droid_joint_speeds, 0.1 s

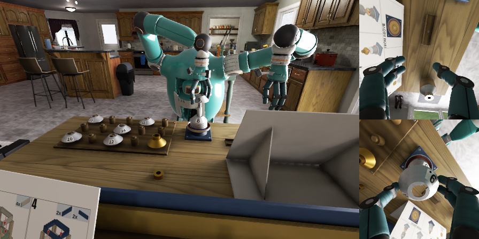R joints 151 27 -99 93 -50 70 113, 370 115 180, -1 1 -100, -89 46 1, 77, tips 0 -49 146, 12 45 147, -12 45 147. L joints 134 105 -97 110 -70 96 -131, 415 398 203, 0 -1 -100, -95 -30 0, 57, tips 0 37 146, 12 -37 147, -12 -37 147. Torso joints 414. Base. Camera 1119 260 423, -86 -28 -42, -31 95 0

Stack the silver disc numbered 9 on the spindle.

[-0.10, -0.10, -0.10, 0.08, -0.13, -0.20, 0.09, 0.51, 0.000, 0.000, 0.000, 0.000, 0.000, 0.000, 0.000, 0.000, 0.000, 0.00, 0.01, 0.00, 0.00, 0.00, 0.00, -0.01, 0.55, 0.000, 0.000, 0.000, 0.000, 0.000, 0.000, 0.000, 0.000, 0.000, 0.000, 0.000, 0.000, 0.00]
